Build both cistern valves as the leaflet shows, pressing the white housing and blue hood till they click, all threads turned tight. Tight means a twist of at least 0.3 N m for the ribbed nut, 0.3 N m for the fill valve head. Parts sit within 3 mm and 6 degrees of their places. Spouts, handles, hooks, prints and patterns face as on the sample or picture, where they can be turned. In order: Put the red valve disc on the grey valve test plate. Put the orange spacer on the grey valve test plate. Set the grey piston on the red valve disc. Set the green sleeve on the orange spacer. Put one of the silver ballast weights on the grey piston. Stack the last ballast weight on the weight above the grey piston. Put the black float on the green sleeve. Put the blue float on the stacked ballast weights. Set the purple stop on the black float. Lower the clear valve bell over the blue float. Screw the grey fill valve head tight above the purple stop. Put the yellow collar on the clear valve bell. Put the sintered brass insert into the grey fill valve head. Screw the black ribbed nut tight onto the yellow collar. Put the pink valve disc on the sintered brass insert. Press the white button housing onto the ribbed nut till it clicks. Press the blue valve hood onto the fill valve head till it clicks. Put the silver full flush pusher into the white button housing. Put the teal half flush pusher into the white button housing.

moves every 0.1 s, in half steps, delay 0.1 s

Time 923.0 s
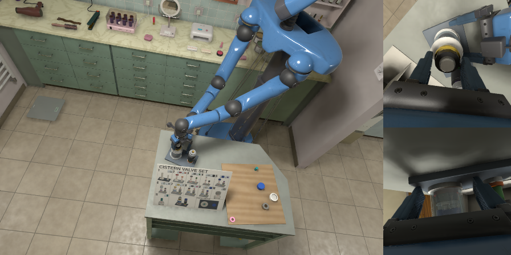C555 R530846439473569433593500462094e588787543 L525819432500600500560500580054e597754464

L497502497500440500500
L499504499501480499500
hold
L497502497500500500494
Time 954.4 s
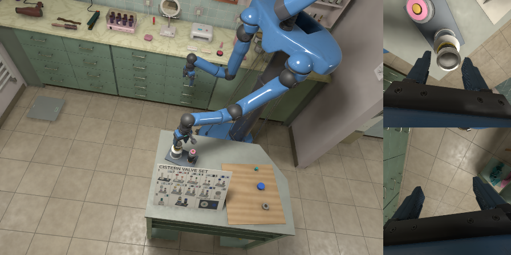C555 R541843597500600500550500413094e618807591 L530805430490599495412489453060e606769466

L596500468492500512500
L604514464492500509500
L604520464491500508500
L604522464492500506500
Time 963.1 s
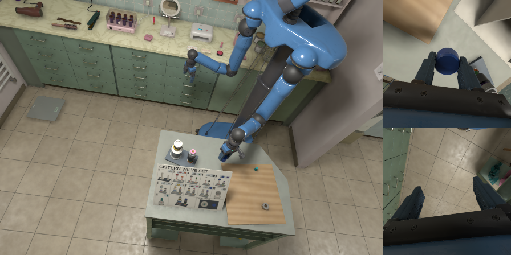C555 R541834596500600500550500414094e618797591 L590814417488598487410483459043e647790474

L398466516502502504500
L396468515503502503500
L397470513506502500500
L406478510508502494500
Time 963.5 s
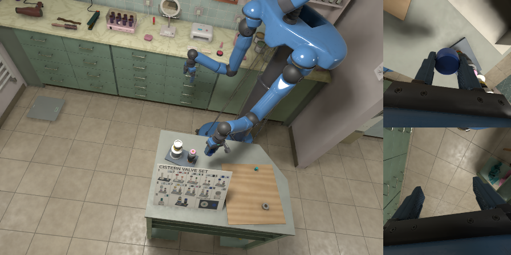C555 R541834597500600500550500414094e618797591 L567807420486598489410483460043e631781469

L418488508512502484500
L440500508513502482500
L461512505510500485500
L479518503505500491500
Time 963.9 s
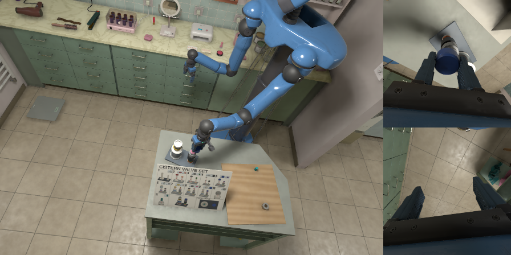C555 R541834597500600500550500414094e618797591 L550805422497600498408497460043e616768463

L494514500503500497500
L501508501
hold
L500500500
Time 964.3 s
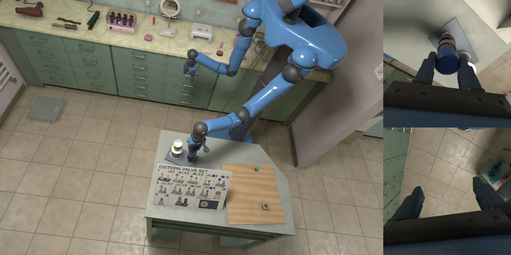C555 R541834597500600500550500414094e618797591 L549808422500600500408500460043e615767463

hold
hold
L500508500
L501514501
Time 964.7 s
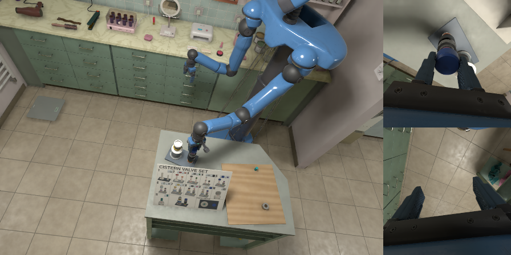C555 R541834597500600500550500414094e618797591 L548808422500600500408500460043e615767463

L501518501
L501518501
L500518500
L500516500
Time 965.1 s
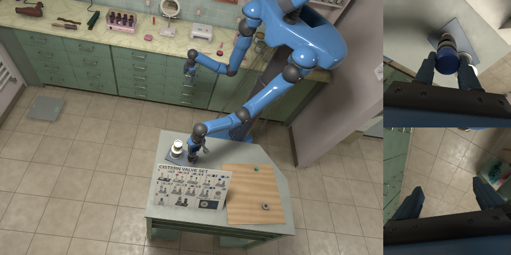C555 R541834597500600500550500414094e618797591 L549812423500600500408500460043e616768463

L500514500
L500512500
L501508501
hold
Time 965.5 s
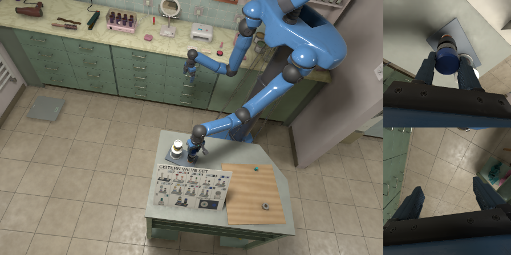C555 R541834597500600500550500414094e618797591 L549816423500600500408500460043e616768464

hold
hold
L501504499
L501510499
L500516500
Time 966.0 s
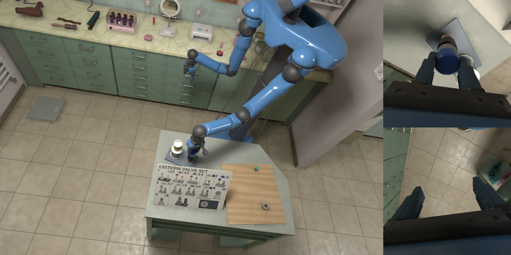C555 R541834597500600500550500414094e618797591 L549816423500600500408500460043e616768464

L500524500
L500532500
L501538499
L501544499
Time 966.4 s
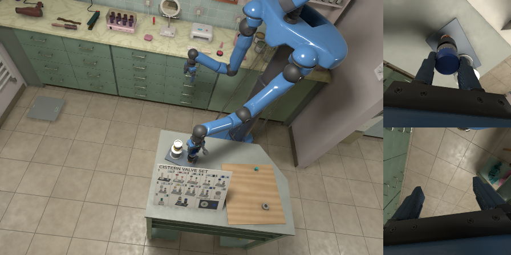C555 R542833597499600500550500414094e618797591 L549816423499600499408499460043e616768463

L501550499
L501550499
hold
hold
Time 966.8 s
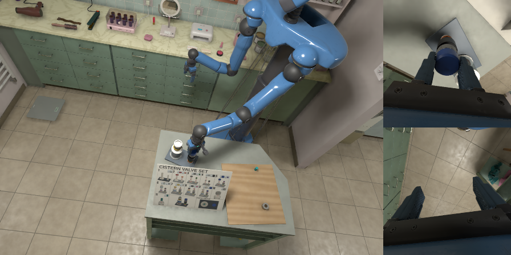C555 R542834597499600500550500414094e618797591 L549817423499600499408499460043e616768463

hold
L501536499
L501526499
L501516499
L501508499
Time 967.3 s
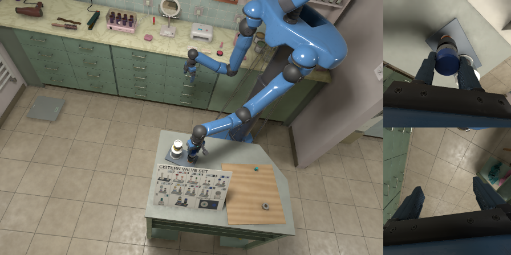C555 R541834597500600500550500413094e618797591 L549817423499600499408499460043e616769464

L500504500501500499500
L500500500
hold
L500498500
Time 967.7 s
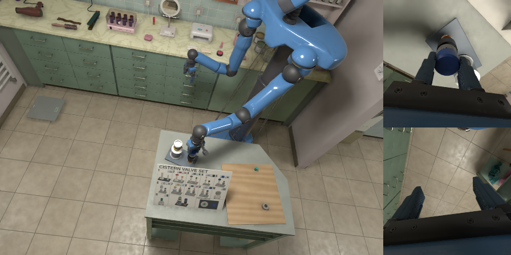C555 R541834597500600500550500414094e618797591 L549817423499600500408499461043e617769464

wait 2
L501504499
L501508499501500499511
L501510499
hold
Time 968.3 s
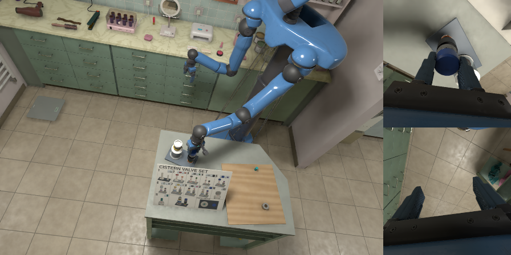C555 R541834597500600500550500413094e618797591 L549817423500600500408500461050e617769464

hold
hold
hold
hold
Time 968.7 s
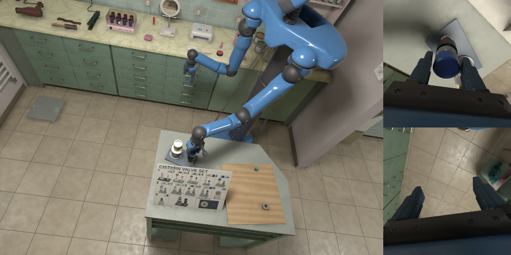C555 R541834596500600500550500414094e618797591 L549818422500600500408500461054e616769464

hold
L500488500499500501500
L500474500497500503500
L508452497492500509500
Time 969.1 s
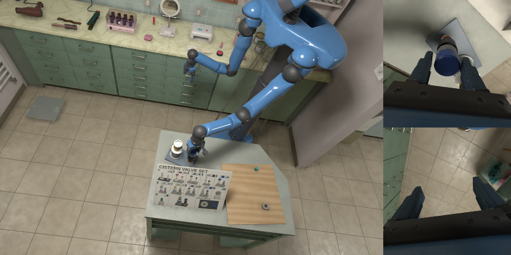C555 R541834597500600500550500414094e618797591 L549815422499600499408499461054e617769464

L524438494488500513494
L559454488485502511500
L590482481483502504500
L602504476483502498500
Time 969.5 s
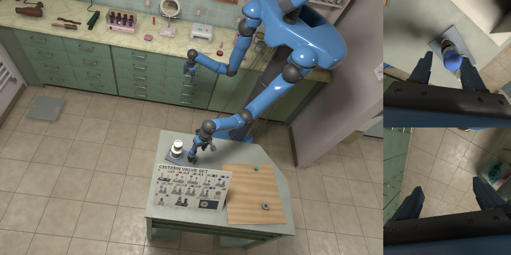C555 R541834597500600500550500414094e618797591 L563806419491599486408487463048e627779468

L603516474483500495500
L600520472484500494500
L600520469485500490500
L601520464487500488500
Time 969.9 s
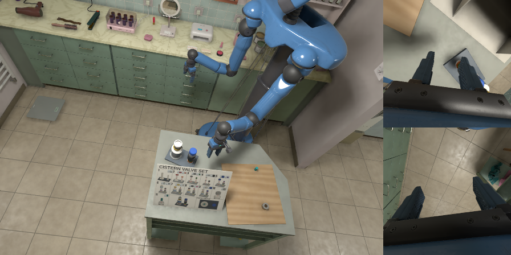C555 R541834596500600500550500413094e618797591 L585810413497597475407488464048e641787473

L600520463489500488500
L600520460489500488500
L598520456489500488500
L594518452491500489500
